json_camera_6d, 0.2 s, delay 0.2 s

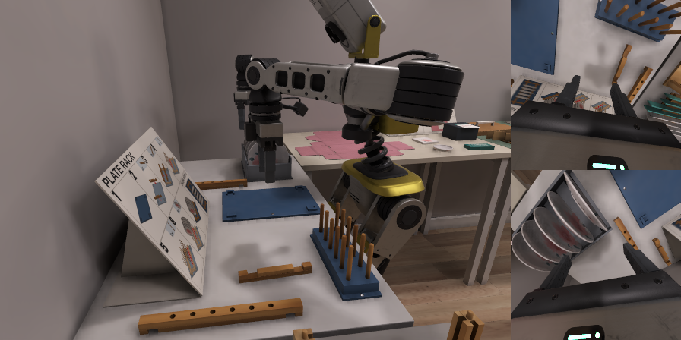R -28 -175 1115, 3 94 35, -33 34 -88, 96. L 25 4 670, 3 93 36, 18 35 -92, 56. Base. Camera 447, -3 -94 -35
{"right": {"position": [-0.028, -0.175, 1.115], "rotation": [0.942, 0.090, -0.322, -0.334, 0.339, -0.880], "gripper": 0.096}, "left": {"position": [0.025, 0.004, 0.670], "rotation": [0.984, -0.092, 0.156, 0.178, 0.345, -0.921], "gripper": 0.056}, "base": [0.000, 0.000, 0.000]}

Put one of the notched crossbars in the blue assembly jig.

{"right": {"position": [-0.039, -0.192, 1.126], "rotation": [0.641, 0.251, -0.725, -0.767, 0.245, -0.593], "gripper": 0.090}, "left": {"position": [0.032, 0.091, 0.620], "rotation": [0.986, -0.083, 0.147, 0.167, 0.341, -0.925], "gripper": 0.032}, "base": [0.000, 0.000, 0.000]}
